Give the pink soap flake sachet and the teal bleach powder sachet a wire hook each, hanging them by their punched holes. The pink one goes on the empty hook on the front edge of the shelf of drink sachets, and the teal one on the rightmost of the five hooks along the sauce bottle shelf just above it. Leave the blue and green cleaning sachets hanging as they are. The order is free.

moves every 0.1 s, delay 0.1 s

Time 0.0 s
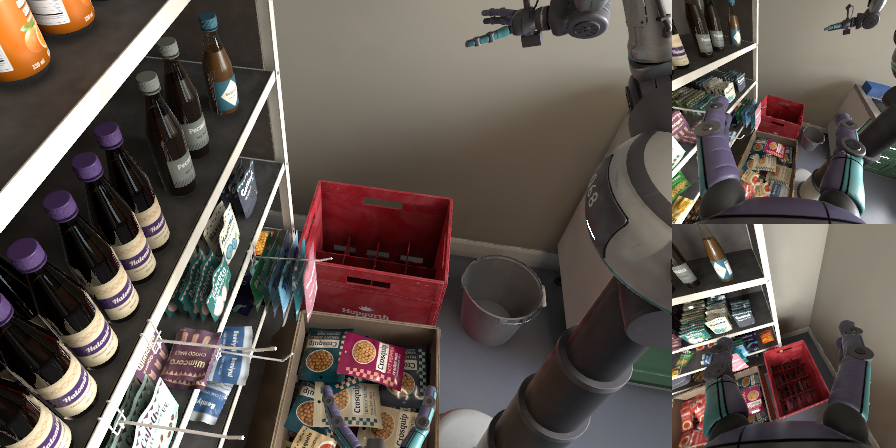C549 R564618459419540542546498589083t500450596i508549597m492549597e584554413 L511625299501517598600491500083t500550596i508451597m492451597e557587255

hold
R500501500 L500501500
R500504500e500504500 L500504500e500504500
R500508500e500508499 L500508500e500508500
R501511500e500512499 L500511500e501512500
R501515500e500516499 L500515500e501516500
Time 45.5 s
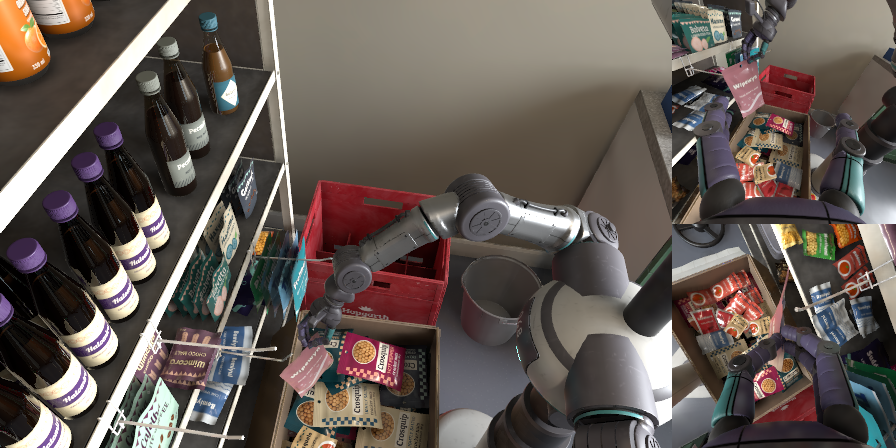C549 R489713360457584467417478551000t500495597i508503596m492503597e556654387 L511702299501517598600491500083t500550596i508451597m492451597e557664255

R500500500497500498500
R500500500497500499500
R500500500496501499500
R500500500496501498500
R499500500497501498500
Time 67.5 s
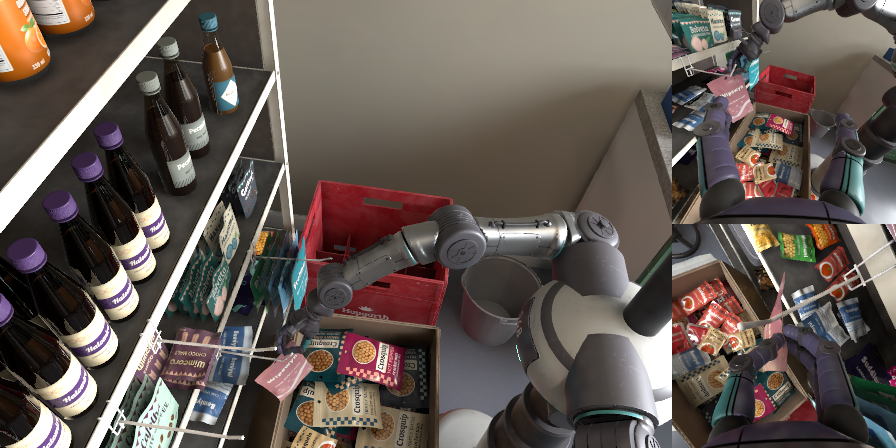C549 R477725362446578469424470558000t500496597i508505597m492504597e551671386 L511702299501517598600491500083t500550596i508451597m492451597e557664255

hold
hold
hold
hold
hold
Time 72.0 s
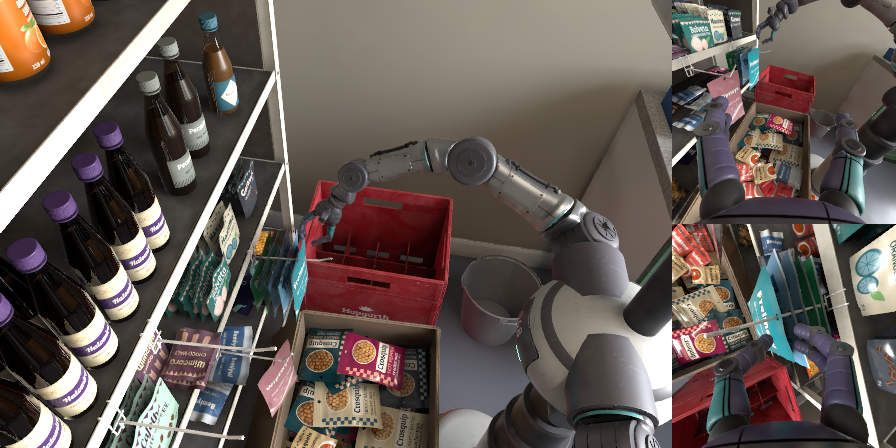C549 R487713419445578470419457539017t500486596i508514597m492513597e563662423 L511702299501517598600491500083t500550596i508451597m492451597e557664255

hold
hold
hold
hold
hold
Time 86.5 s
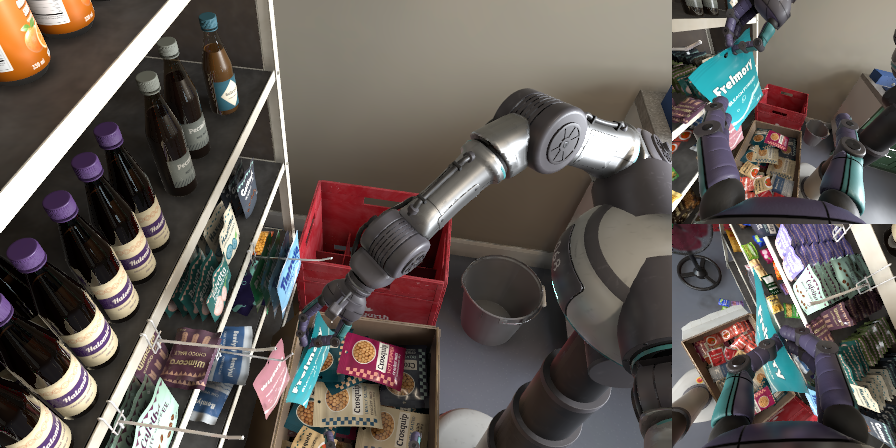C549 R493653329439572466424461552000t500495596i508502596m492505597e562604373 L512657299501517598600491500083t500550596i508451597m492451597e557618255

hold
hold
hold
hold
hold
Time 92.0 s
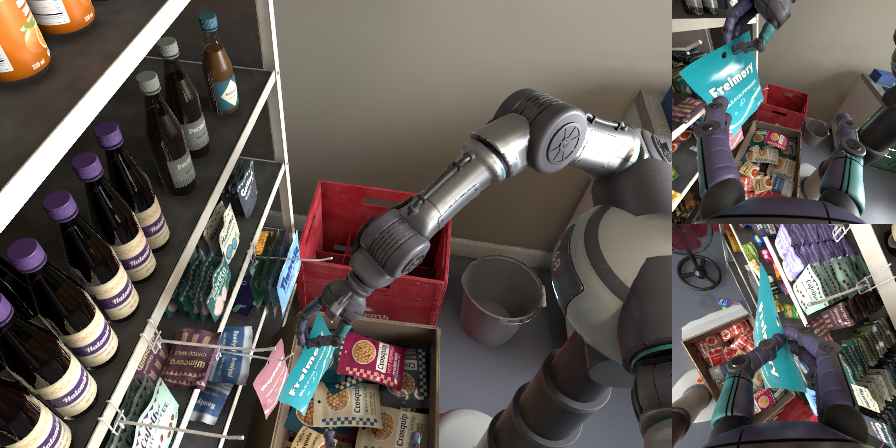C549 R493653329439572466424461552000t500496596i508505597m492505597e562604373 L512657299501517598600491500083t500550596i508451597m492451597e557618255

hold
hold
hold
hold
hold
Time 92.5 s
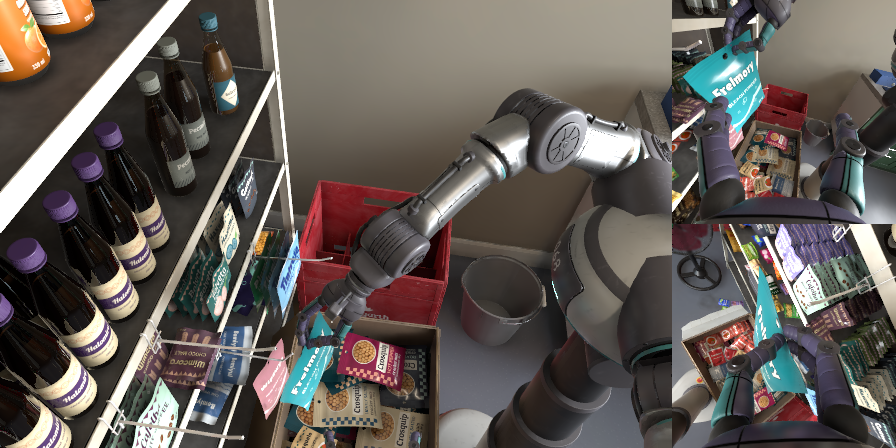C549 R493653329439572466424461552000t500495596i508504597m492505597e562604373 L512657299501517598600491500083t500550596i508451597m492451597e557618255

hold
hold
hold
hold
hold
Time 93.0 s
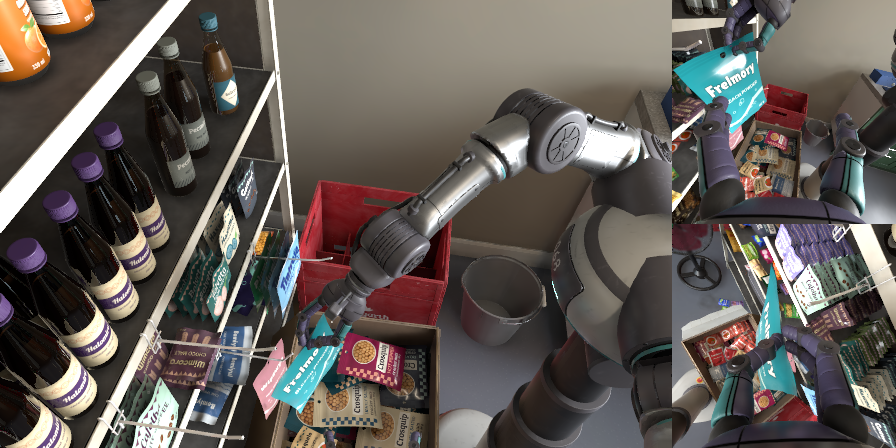C549 R493653329439572466424461552000t500495596i508504596m492504597e562604373 L512657299501517598600491500083t500550596i508451597m492451597e557618255

hold
hold
hold
hold
hold
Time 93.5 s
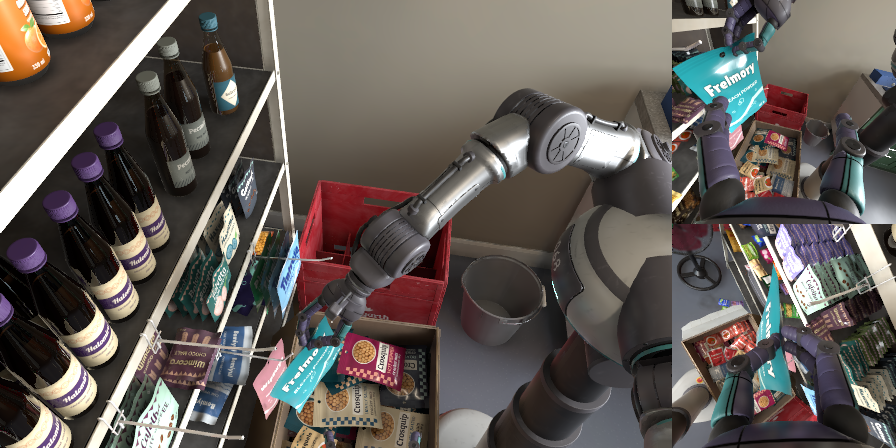C549 R493653329439572466424461552000t500494596i508504596m492504597e562604373 L512657299501517598600491500083t500550596i508451597m492451597e557618255

hold
hold
hold
hold
hold
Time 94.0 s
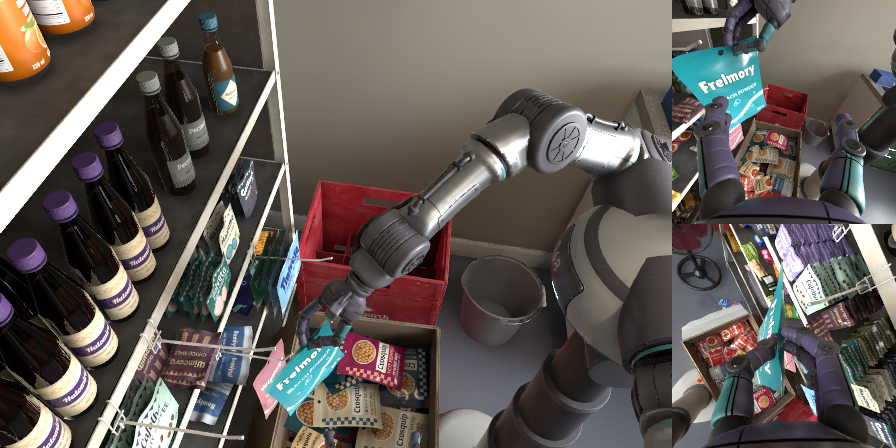C549 R493653329439572466424461552000t500494596i508503596m492503597e562604373 L512657299501517598600491500083t500550596i508451597m492451597e557618255

hold
hold
hold
hold
hold
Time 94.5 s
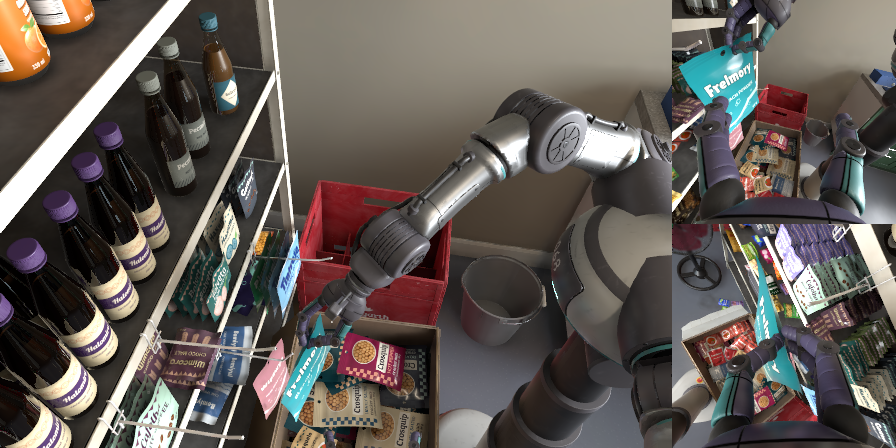C549 R493653329439572466424461552000t500496596i508503596m492505597e562604373 L512657299501517598600491500083t500550596i508451597m492451597e557618255

hold
hold
hold
hold
hold
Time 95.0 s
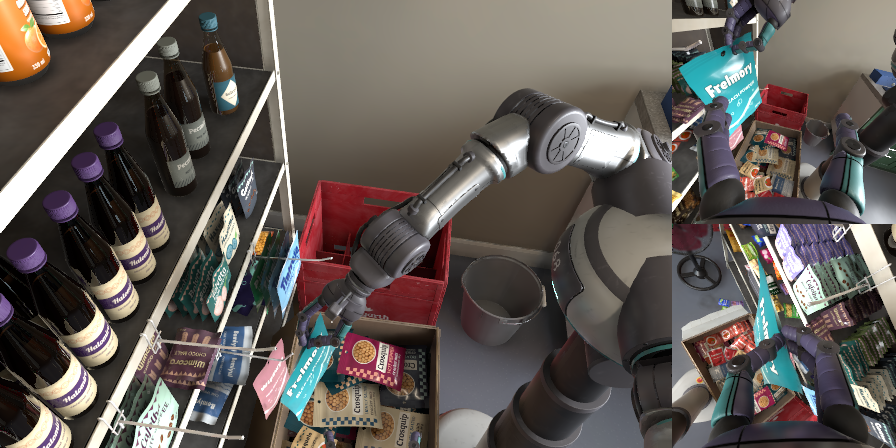C549 R493653329439572466424461552000t500496596i508504596m492505597e562604373 L512657299501517598600491500083t500550596i508451597m492451597e557618255

hold
hold
hold
hold
R499499500499501500500
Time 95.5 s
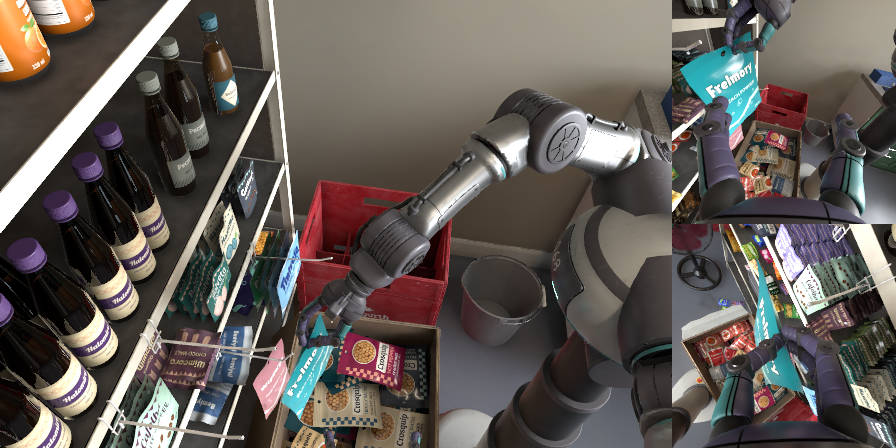C549 R493653329439572466424461552000t500496596i508503596m492505597e562604373 L512657299501517598600491500083t500550596i508451597m492451597e557618255

R497499500497501499500m500496498
R497499500496501498500
R497499501496502498500
R497499500497502499500i500498499
R496498500497502499500t500503499m500496498
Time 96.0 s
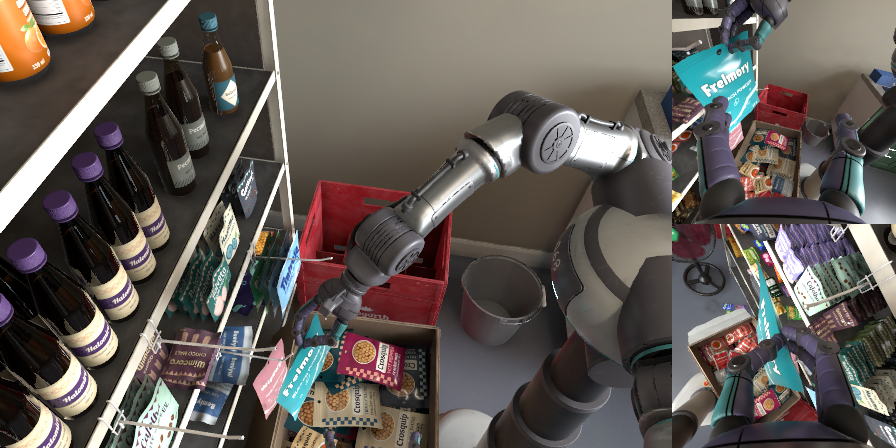C549 R491653329440571463425465556000t500496595i508503596m492505597e561605374 L512657299501517598600491500083t500550596i508451597m492451597e558618255

R496499500496502498500
R497499500496501499500
R497499500497501499500
R497499500497501499500
R499499500498501499500
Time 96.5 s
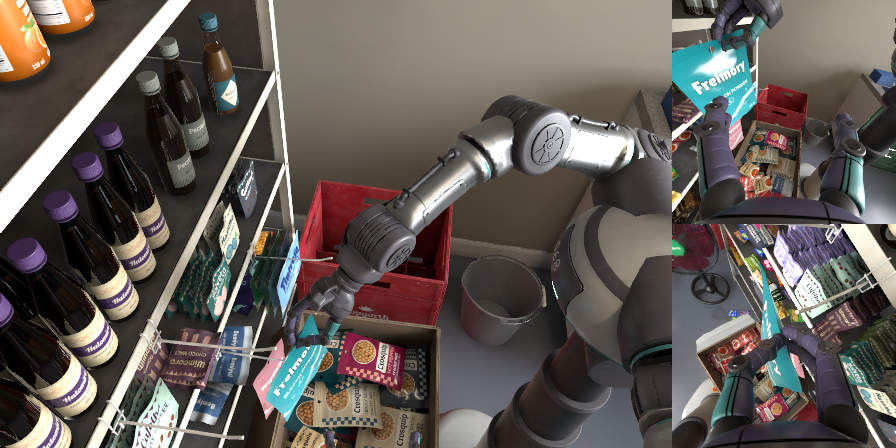C549 R489653329441570461426471560000t500496596i508504596m492505597e559608375 L512657299501517598600491500083t500550596i508451597m492451597e558618255

hold
hold
hold
hold
hold
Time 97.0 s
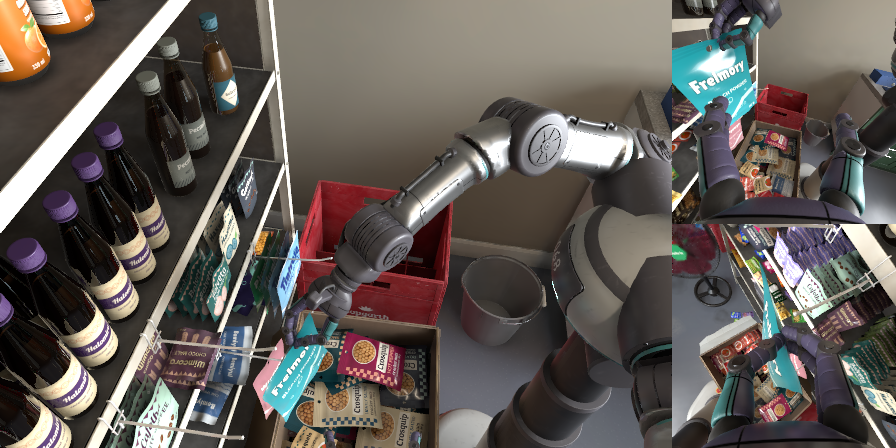C549 R489653329441570460426473561000t500496596i508504596m492505597e559608375 L512657299501517598600491500083t500550596i508451597m492451597e558618255

hold
hold
hold
hold
hold
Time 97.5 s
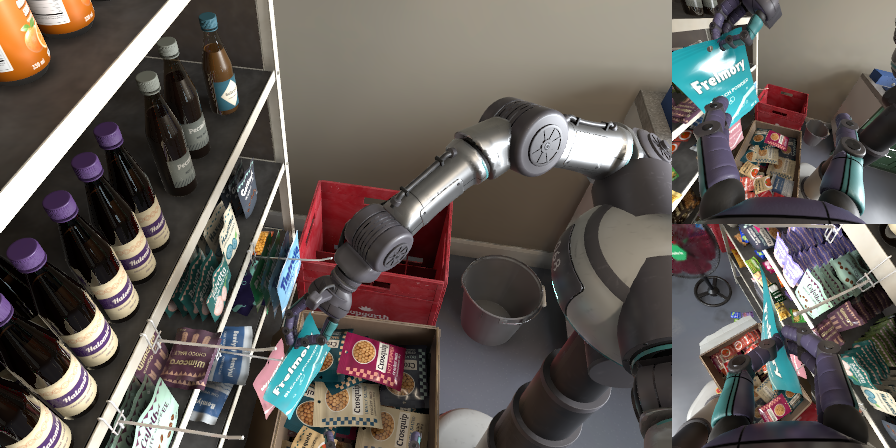C549 R489653329441570460426473561000t500496596i508504596m492504597e559608375 L512657299501517598600491500083t500550596i508451597m492451597e558618255

hold
hold
hold
hold
hold
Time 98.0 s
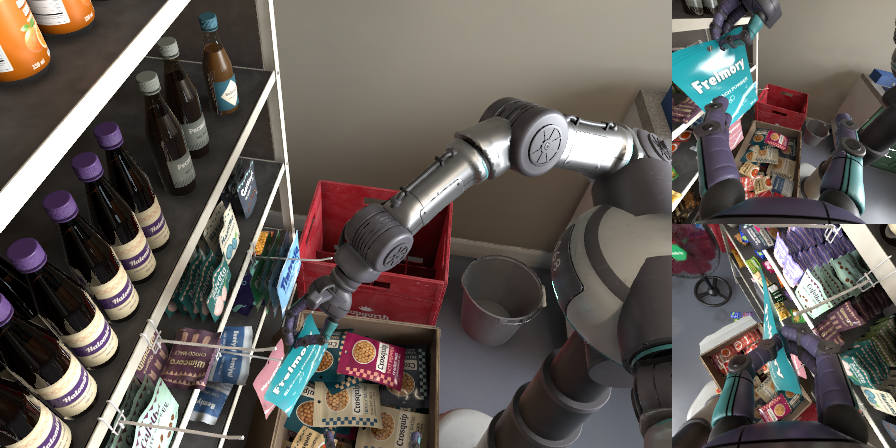C549 R489653329441570460426473561000t500496596i508503596m492505597e559608375 L512657299501517598600491500083t500550596i508451597m492451597e558618255

hold
hold
hold
hold
hold
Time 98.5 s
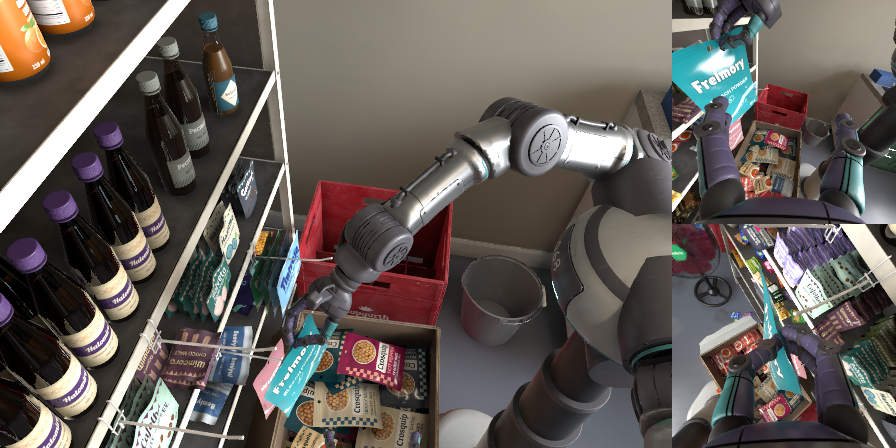C549 R489653329441570460426473561000t500496596i508504596m492505597e559608375 L512657299501517598600491500083t500550596i508451597m492451597e558618255

hold
hold
hold
hold
hold
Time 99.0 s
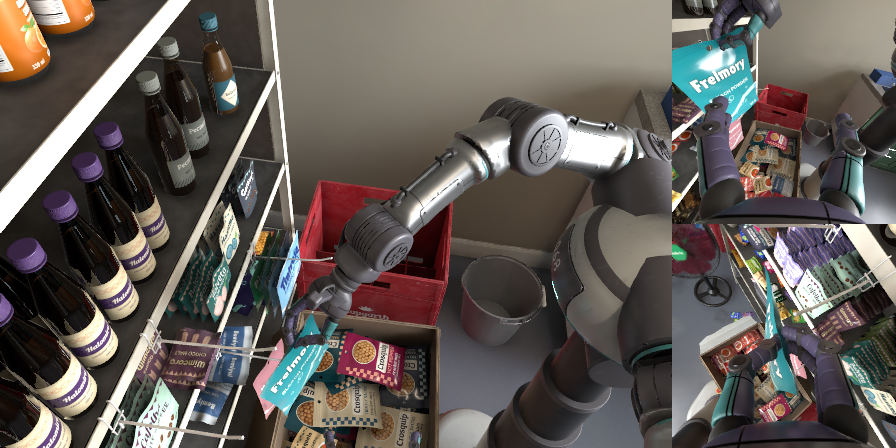C549 R489653329441570460426473561000t500496596i508503596m492505597e559608375 L512657299501517598600491500083t500550596i508451597m492451597e558618255

hold
hold
hold
hold
hold
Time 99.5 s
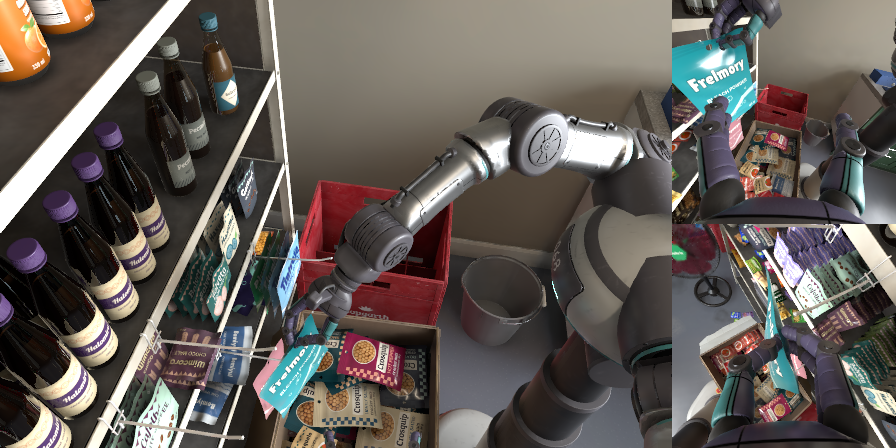C549 R489653329441570460426473561000t500496595i508503596m492505597e559608375 L512657299501517598600491500083t500550596i508451597m492451597e558618255

hold
hold
hold
hold
hold
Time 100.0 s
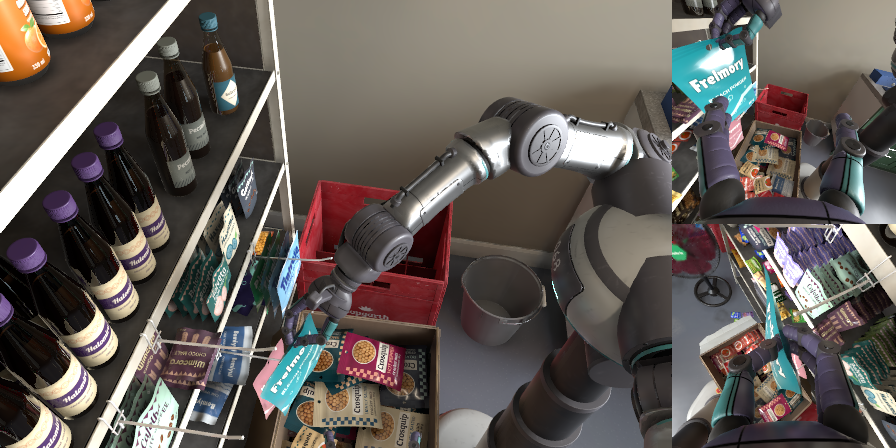C549 R489653329441570460426473561000t500497595i508504596m492505597e559608375 L512657299501517598600491500083t500550596i508451597m492451597e558618255

hold
hold
hold
hold
hold
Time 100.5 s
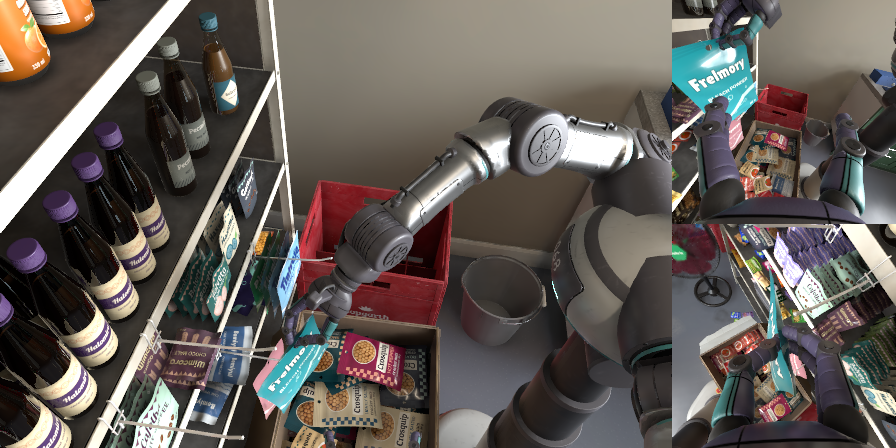C549 R489653329441570460426473561000t500497595i508504596m492505597e559608375 L512657299501517598600491500083t500550596i508451597m492451597e558618255

hold
hold
hold
hold
hold
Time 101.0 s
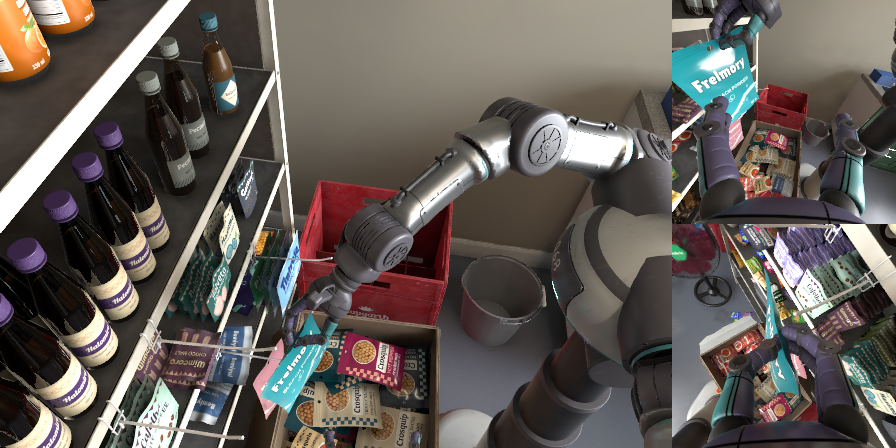C549 R489653329441570460426473561000t500497595i508504596m492505597e559608375 L512657299501517598600491500083t500550596i508451597m492451597e558618255

hold
hold
hold
hold
hold
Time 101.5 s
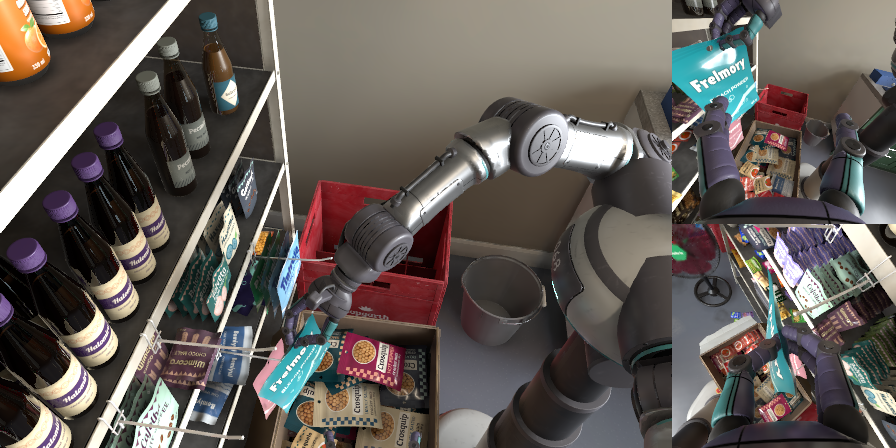C549 R489653329441570460426473561000t500496596i508504596m492505597e559608375 L512657299501517598600491500083t500550596i508451597m492451597e558618255

hold
hold
hold
hold
hold
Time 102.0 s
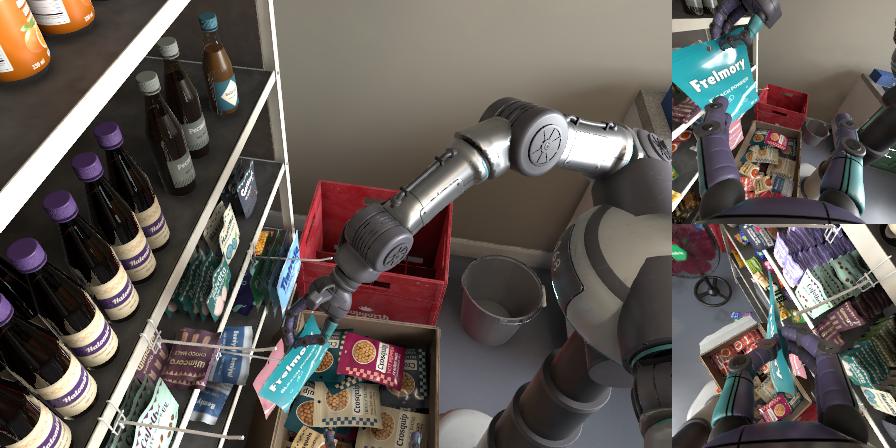C549 R489653329441570460426473561000t500496596i508503596m492505597e559608375 L512657299501517598600491500083t500550596i508451597m492451597e558618255

hold
hold
hold
hold
hold
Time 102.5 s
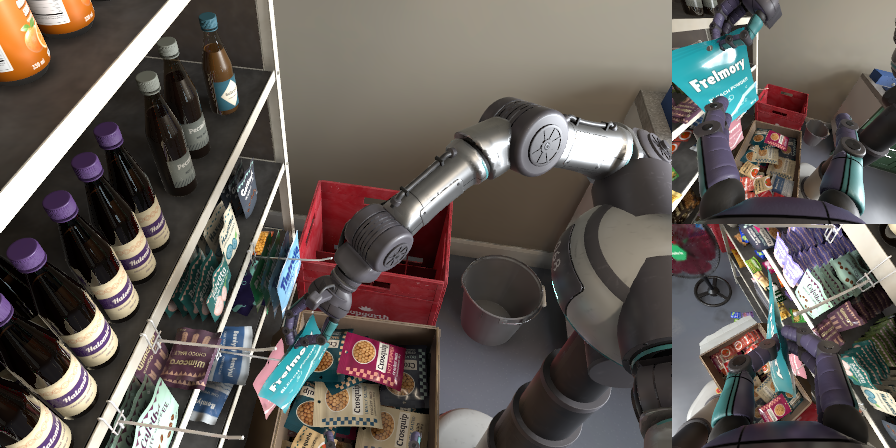C549 R489653329441570460426473561000t500496596i508503596m492505597e559608375 L512657299501517598600491500083t500550596i508451597m492451597e558618255

hold
hold
hold
hold
hold
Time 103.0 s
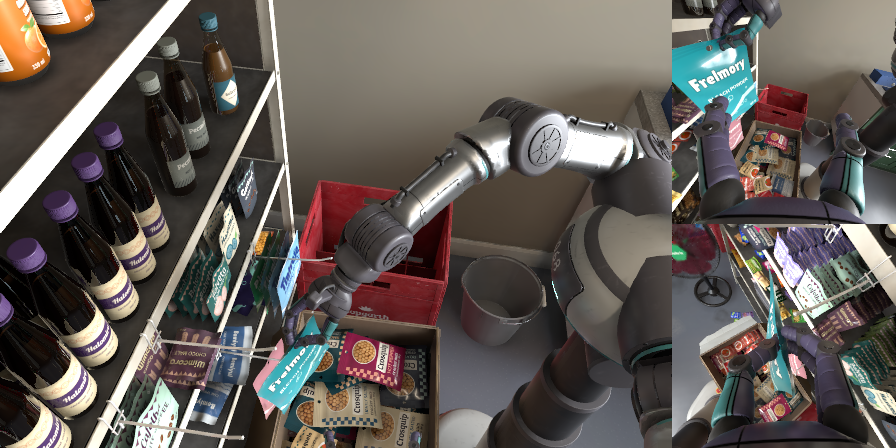C549 R489653329441570460426473561000t500496596i508503596m492505597e559608375 L512657299501517598600491500083t500550596i508451597m492451597e558618255

hold
hold
hold
hold
hold
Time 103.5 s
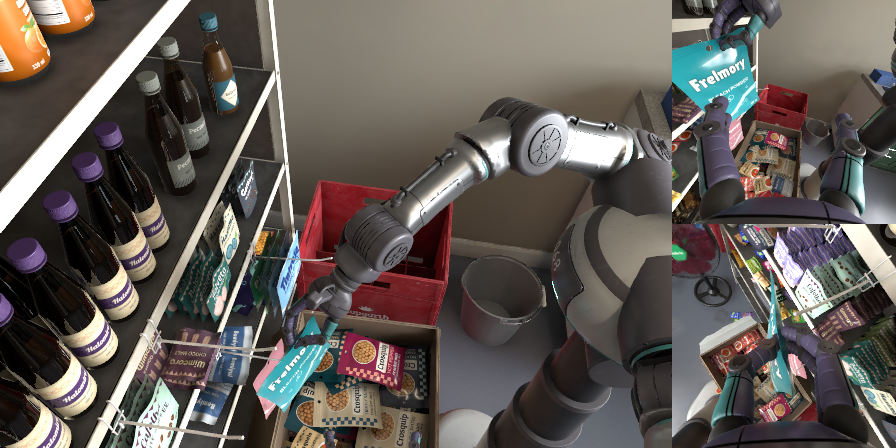C549 R489653329441570460426473561000t500496596i508503596m492505597e559608375 L512657299501517598600491500083t500550596i508451597m492451597e558618255

hold
hold
hold
hold
hold
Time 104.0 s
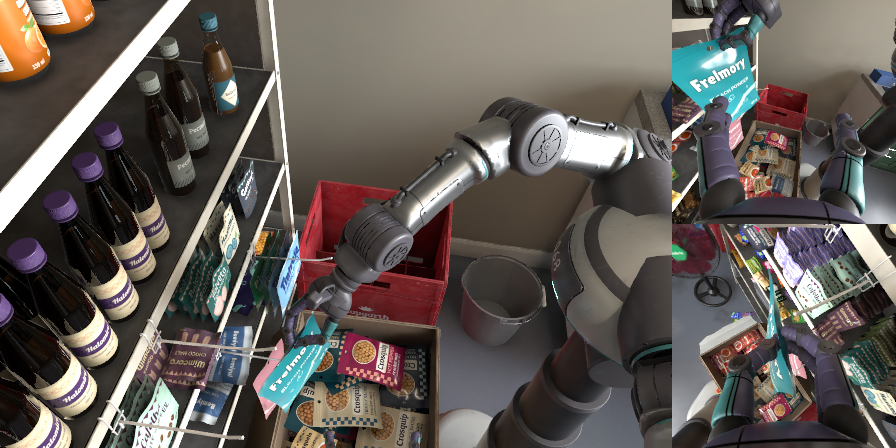C549 R489653329441570460426473561000t500496596i508503596m492505597e559608375 L512657299501517598600491500083t500550596i508451597m492451597e558618255

hold
hold
hold
hold
Ri500498500
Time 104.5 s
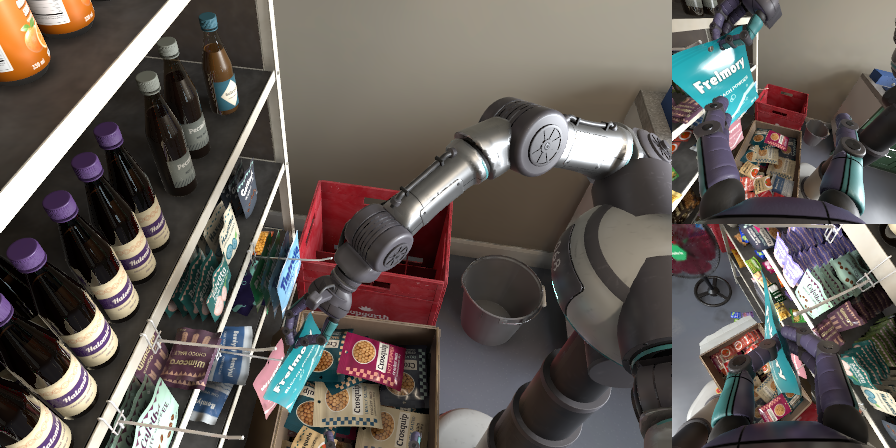C549 R489653329441570460426473561000t500496596i508503596m492505597e559608375 L512657299501517598600491500083t500550596i508451597m492451597e558618255

hold
hold
hold
hold
hold
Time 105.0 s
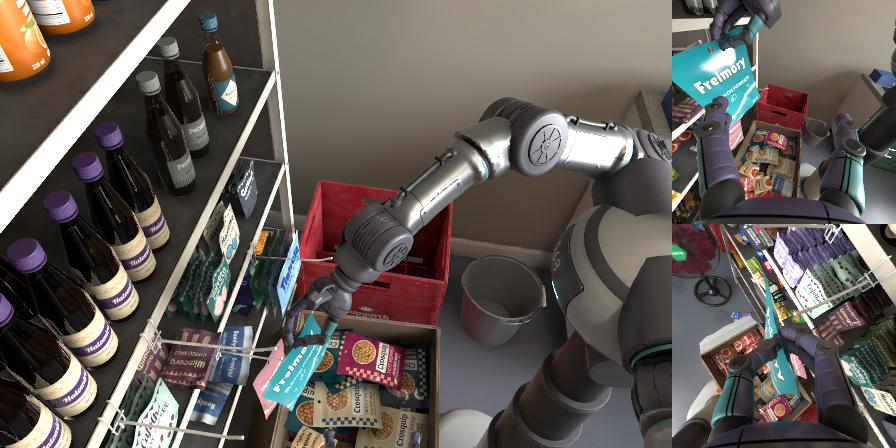C549 R489653329441570460426473561000t500496596i508503596m492505597e559608375 L512657299501517598600491500083t500550596i508451597m492451597e558618255

hold
hold
hold
R497499501
R494499501
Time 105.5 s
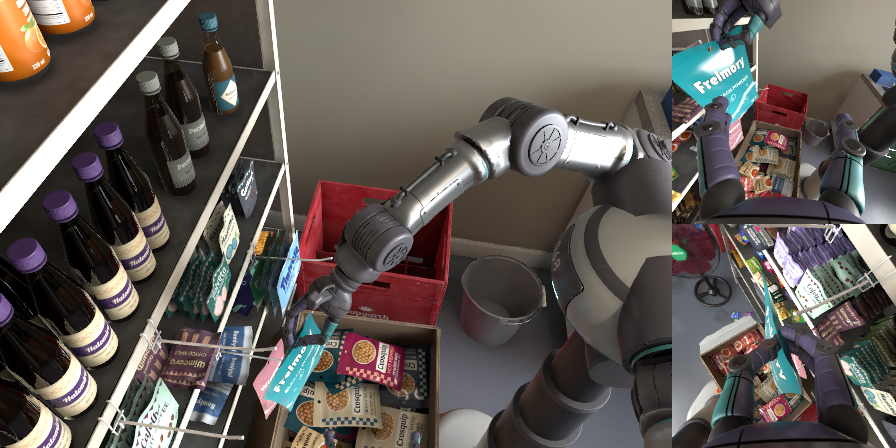C549 R489653329441570460426473561000t500496596i508503596m492505597e559608375 L512657299501517598600491500083t500550596i508451597m492451597e558618255

R494500502
R495500503
R495500503t500503499
R495499503
R496500502
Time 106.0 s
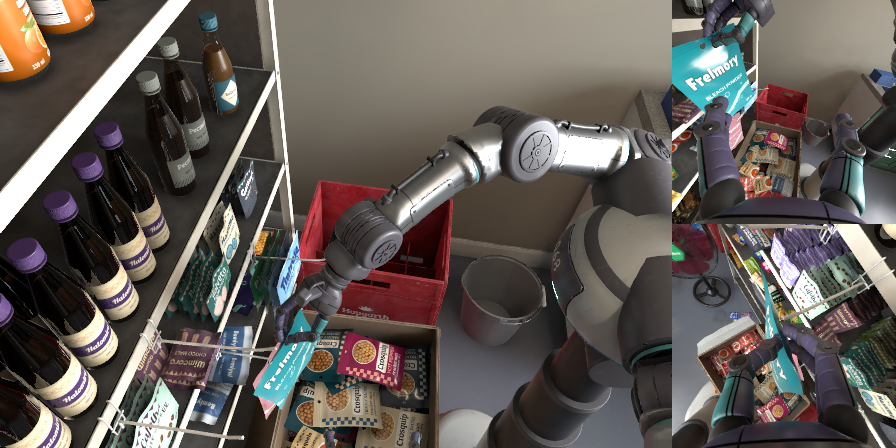C549 R485653330441570460426473561000t500496596i508504597m492505597e557612375 L512657299501517598600491500083t500550596i508451597m492451597e558618255

R496500502
R495501502
R494501501
R494502501i500498499
R494502501
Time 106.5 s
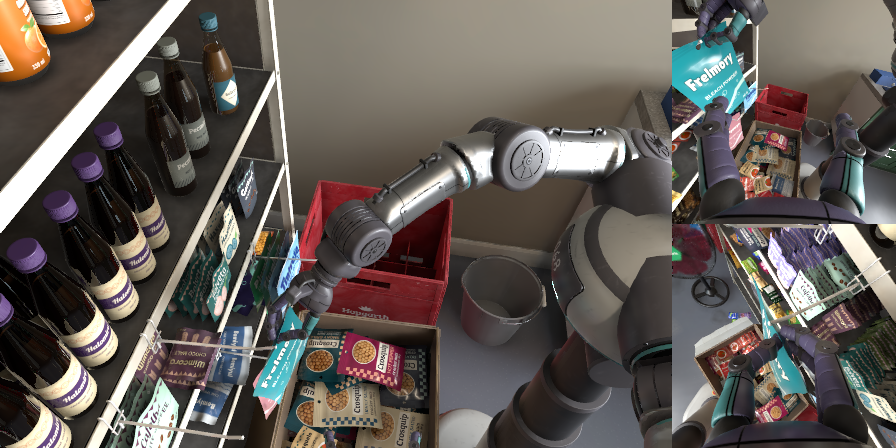C549 R483653331441570460426473561000t500496596i508503596m492505597e556616375 L512657299501517598600491500083t500550596i508451597m492451597e558618255

hold
hold
hold
hold
hold
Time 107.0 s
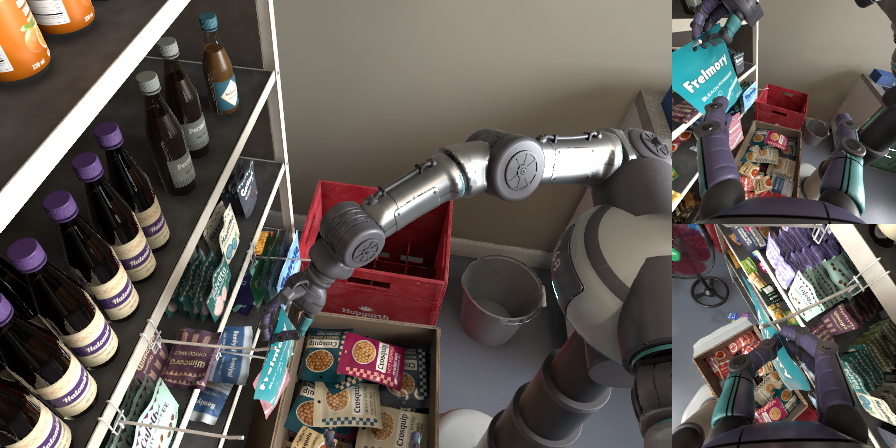C549 R481654331441570460426473561000t500496596i508503596m492505597e555619374 L512657299501517598600491500083t500550596i508451597m492451597e557618255

hold
hold
hold
hold
R499501500501500501500
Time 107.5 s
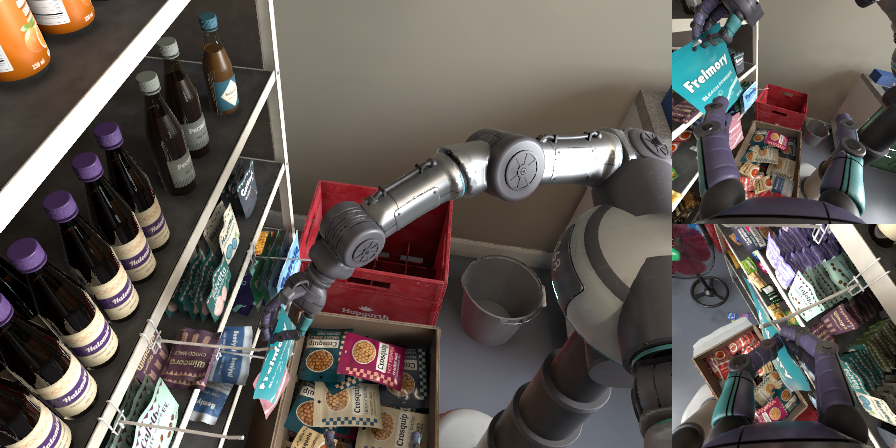C549 R481654331441570460426473561000t500496596i508503596m492505597e555619374 L512657299501517598600491500083t500550596i508451597m492451597e557618255

R498503500501501502500
R497503500501502503500
R497503500501502503500
R498504501501501503500
R498504501501501503500
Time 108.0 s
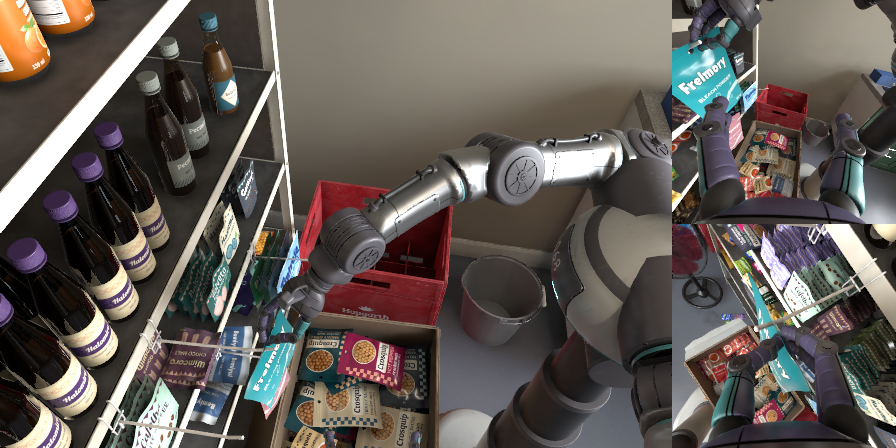C549 R479655331438569462428469562000t500496596i508503596m492505597e555620373 L512657299501517598600491500083t500550596i508451597m492451597e557618255

R497503501502502502500
R497503500501502502500
R497503500501501503500
R497503501501501504500e497505503
R497502501501501504500
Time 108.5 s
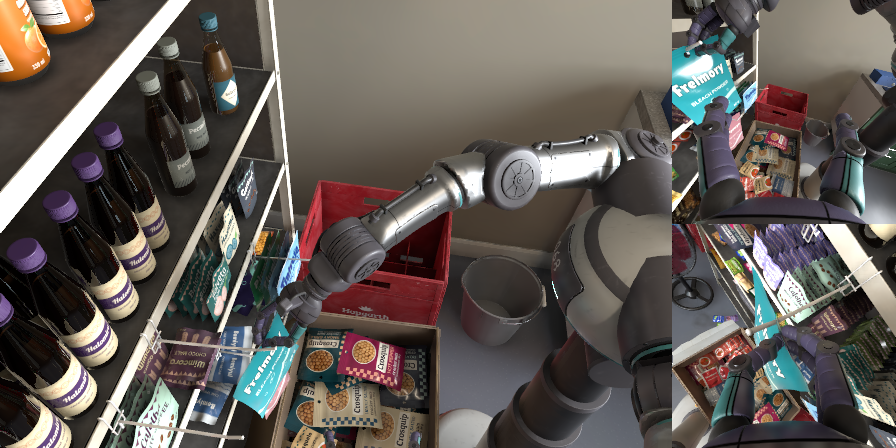C549 R478657331433566466431464563000t500496596i508504597m492505597e555622373 L512657298501517598600491500083t500550596i508451597m492451597e558618255

R496502501500501504500
R496502500500501504500
R496501501500501504500e499504501
R496500501500501504500e500504502
R497501501500501504500e498504501
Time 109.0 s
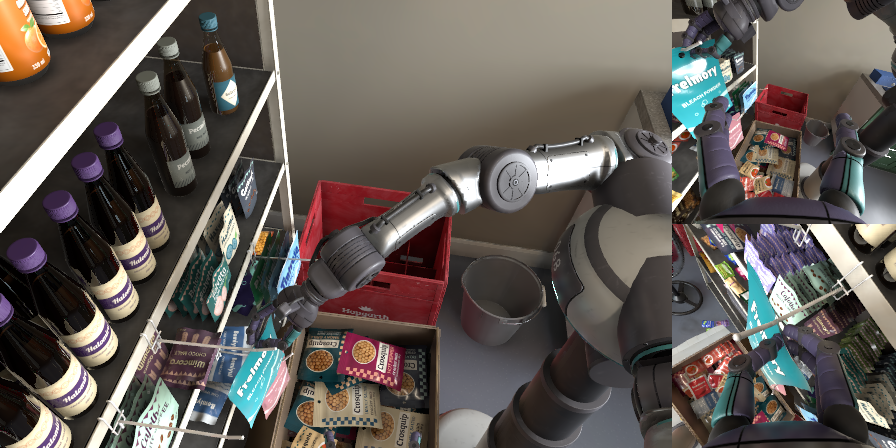C549 R475659332428561467436458564000t500496596i508505597m492505597e554625373 L512657298501517598600491500083t500550596i508451597m492451597e557618255

hold
hold
hold
hold
hold
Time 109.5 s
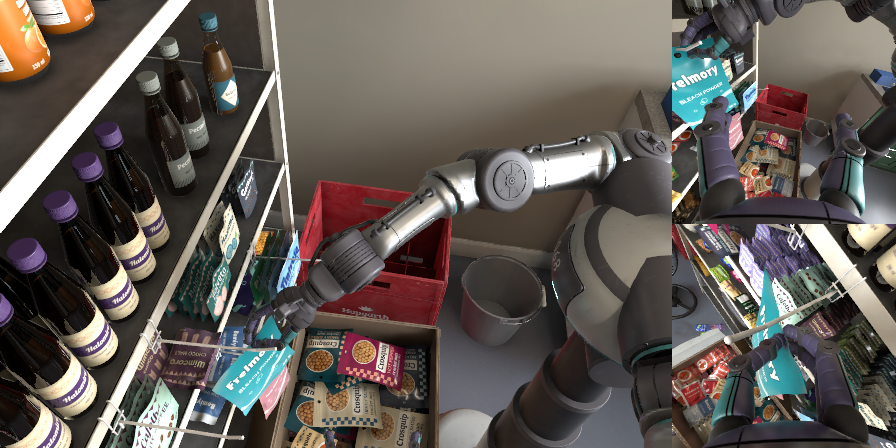C549 R474659332426559468438456565000t500496596i508505597m492504597e554626374 L512657299501517598600491500083t500550596i508451597m492451597e558618255

hold
hold
hold
hold
hold
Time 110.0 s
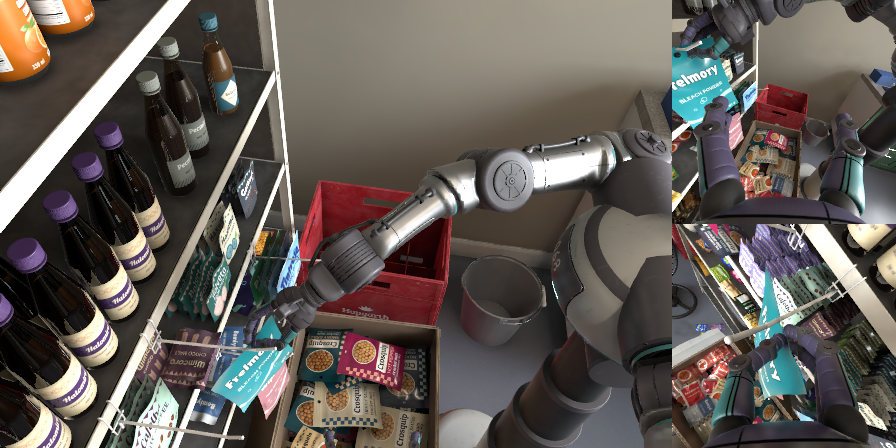C549 R474659332426559468438456565000t500496596i508505597m492504597e554626374 L512657299501517598600491500083t500550596i508451597m492451597e557618255

hold
hold
hold
hold
hold
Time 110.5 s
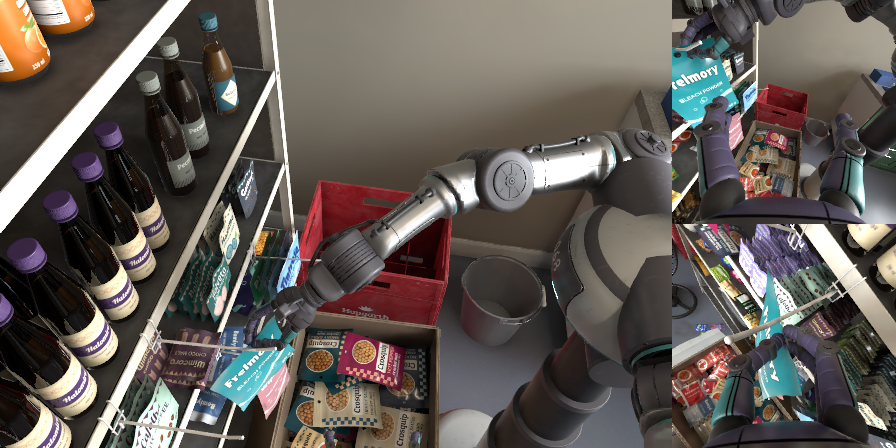C549 R474659332426559468438456565000t500495596i508505597m492504597e554626374 L512657299501517598600491500083t500550596i508451597m492451597e557618255

hold
hold
hold
hold
hold
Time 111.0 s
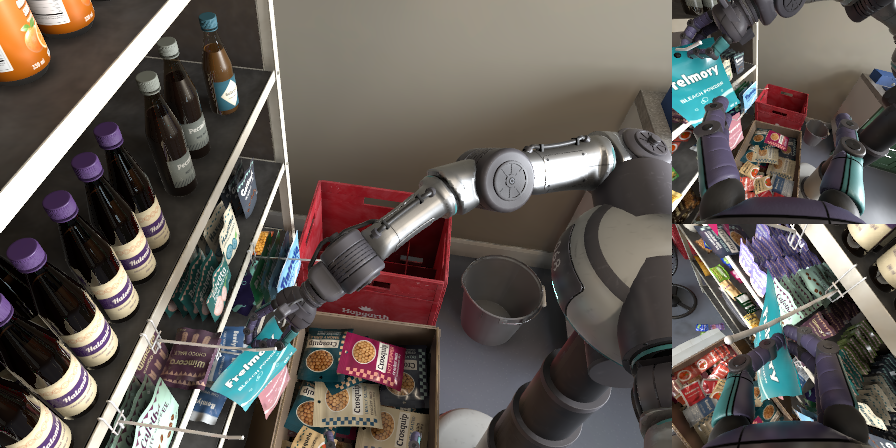C549 R474659332426559468438456565000t500495596i508504597m492504597e554626374 L512657299501517598600491500083t500550596i508451597m492451597e557618255

hold
hold
hold
hold
hold
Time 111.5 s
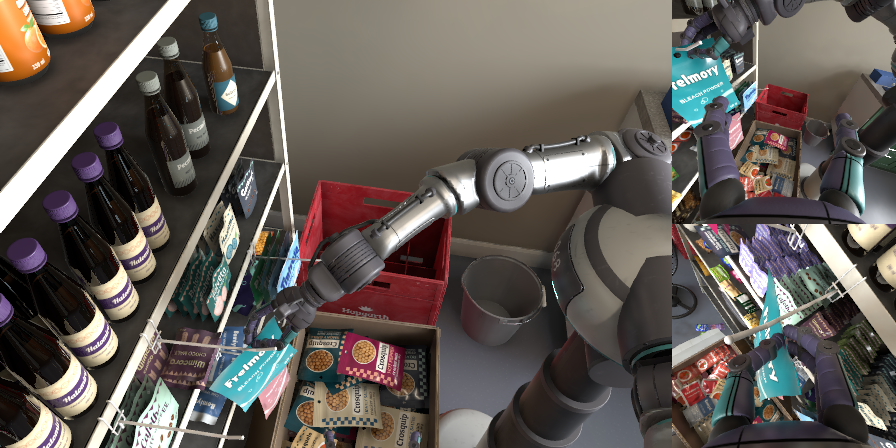C549 R474659332426559468438456565000t500495596i508504597m492504596e554626374 L512657299501517598600491500083t500550596i508451597m492451597e557618255

hold
hold
hold
hold
hold
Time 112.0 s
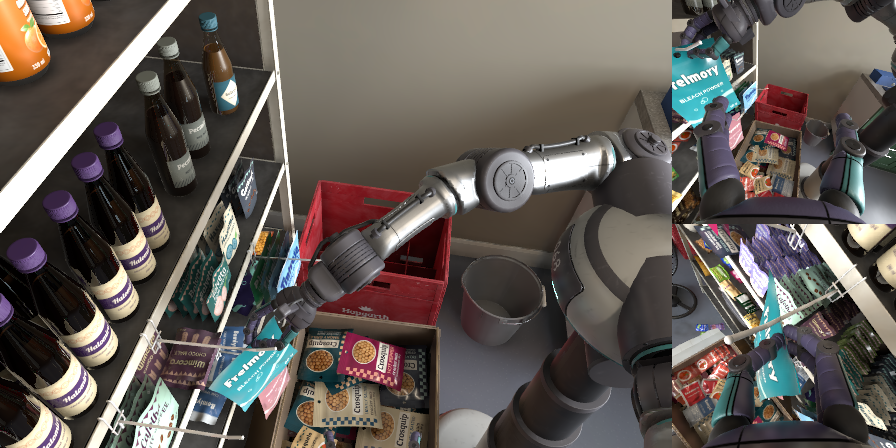C549 R474659332426559468438456565000t500495596i508504597m492504596e554626374 L512657299501517598600491500083t500550596i508451597m492451597e557618255

hold
hold
hold
hold
hold
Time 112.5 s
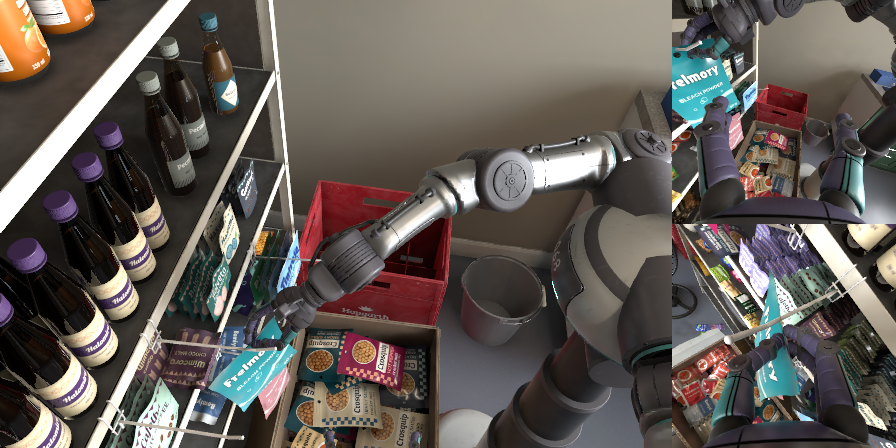C549 R474659332426559468438456565000t500495596i508504597m492504596e554626374 L512657299501517598600491500083t500550596i508451597m492451597e557618255

hold
hold
hold
hold
hold
